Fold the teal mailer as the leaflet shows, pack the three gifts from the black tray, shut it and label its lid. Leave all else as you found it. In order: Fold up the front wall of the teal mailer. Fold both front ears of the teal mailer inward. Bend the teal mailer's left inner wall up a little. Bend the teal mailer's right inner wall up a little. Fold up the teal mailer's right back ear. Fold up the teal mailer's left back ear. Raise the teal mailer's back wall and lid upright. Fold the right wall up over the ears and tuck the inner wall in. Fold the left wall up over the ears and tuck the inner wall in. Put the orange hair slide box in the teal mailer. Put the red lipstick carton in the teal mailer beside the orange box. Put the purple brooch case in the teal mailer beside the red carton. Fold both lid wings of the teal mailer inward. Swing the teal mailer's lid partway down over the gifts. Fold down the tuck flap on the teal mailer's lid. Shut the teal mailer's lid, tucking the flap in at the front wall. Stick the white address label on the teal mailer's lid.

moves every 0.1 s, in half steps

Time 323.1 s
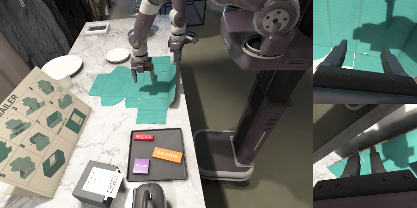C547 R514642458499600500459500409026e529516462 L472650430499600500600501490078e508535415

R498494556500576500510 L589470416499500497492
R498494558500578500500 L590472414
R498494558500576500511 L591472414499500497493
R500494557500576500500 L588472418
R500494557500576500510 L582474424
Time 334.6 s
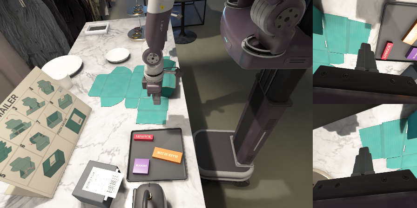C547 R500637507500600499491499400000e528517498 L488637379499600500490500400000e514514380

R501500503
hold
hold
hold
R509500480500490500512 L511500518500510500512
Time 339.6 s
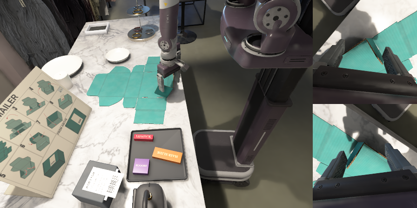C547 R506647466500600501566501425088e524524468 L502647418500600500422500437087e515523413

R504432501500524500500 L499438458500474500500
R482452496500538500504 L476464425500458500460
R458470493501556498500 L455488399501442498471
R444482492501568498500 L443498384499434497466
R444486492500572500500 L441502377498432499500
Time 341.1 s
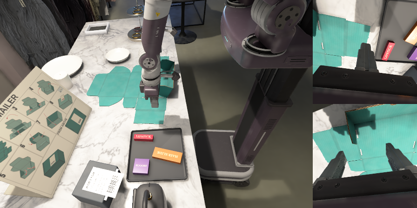C547 R489638463501600501492501400092e524519469 L485641379500600500491500400000e511518381

R466548474497500501500
R454564466
R454566466
R461560470
R475548479
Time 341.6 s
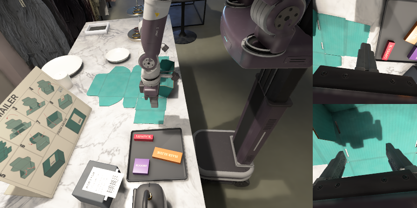C547 R478654455501600500492500400092e516536464 L485641379500600500491500400000e511518381

R489538490
R495532496
R501532498
R502532501
R502532501499502502500
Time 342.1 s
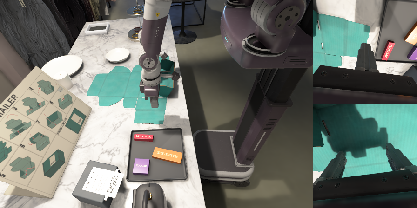C547 R477663454500600500492500400092e514546463 L485641379500600500491500400000e511518381

R502530501
R502526501 L502498501
R503514503
hold
hold
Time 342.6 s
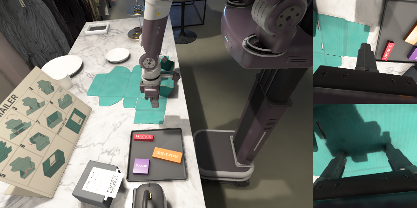C547 R477666454500600500491500400092e513550463 L485641379500600500491500400000e511518381

hold
R516508501
R532508500
R547508499
R549508497
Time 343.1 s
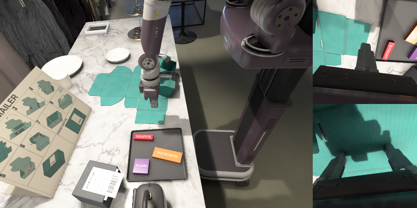C547 R481666454499600500491500400092e515548462 L485641379500600500491500400000e511518381

R539508498
hold
hold
R509508503
L500500500
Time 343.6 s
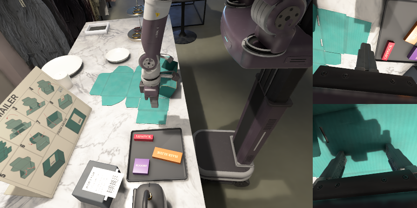C547 R483666453499600500491500400092e515547461 L485641379500600500491500400000e511518381

R506510502 L495514496
R504512501 L486530491500502500500
L475552481
L466568474500504500500
L470566477
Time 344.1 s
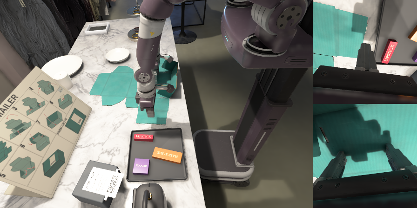C547 R483666453500600500491500400092e515547461 L479653374501600500489500401000e506529378

L478554484499502502500
L488542492
L493534496
L496530499
L500530500
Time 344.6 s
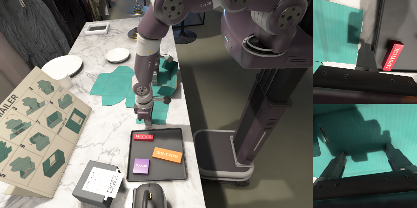C547 R483666453500600500491500400092e515547461 L476664372500600500488500401000e502541376

L502530501
L501524503
L501514503
hold
hold
L501506504
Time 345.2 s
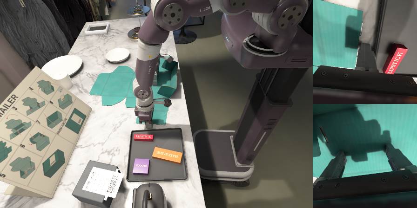C547 R483666453500600500491500400092e515547461 L476667372500600500488500401000e502545375

L501502509
L503500516
L503498522
L503484518
L502468513
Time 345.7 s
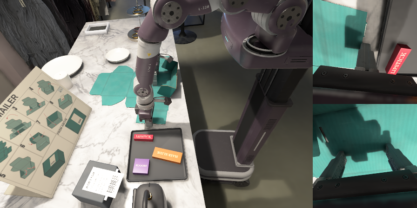C547 R483666453500600500491500400092e515547461 L477666374500600499488499401000e502544377

L503458518
L503454522
L505456529
L505460535
L507468549
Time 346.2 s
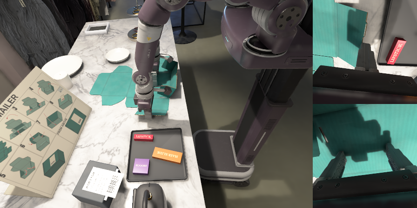C547 R483666453500600500491500400092e515547461 L477655378500600499488499401000e504533381

L507474561
L508488566
L508498553
L503494511
L498494468502500501510
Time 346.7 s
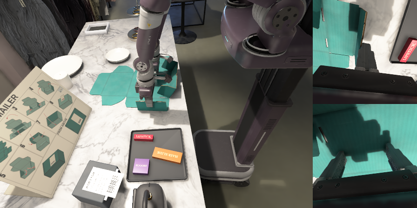C547 R483666453500600500491500400092e515547461 L478651389500600499488499401000e505529388

L487492432502500501507
L473492424500502500513
L440492463
L415496514500500500538
L403498546
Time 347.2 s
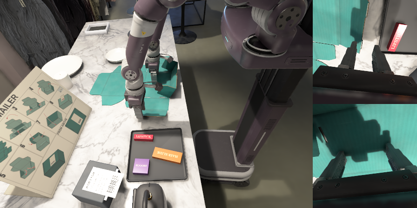C547 R483666453500600500491500400092e515547461 L466650379500600501488501401042e503533381

L407504558500500500521
L431516574502500501500
L459528592504500501518
L483534602506500502500
L494536601506500502509
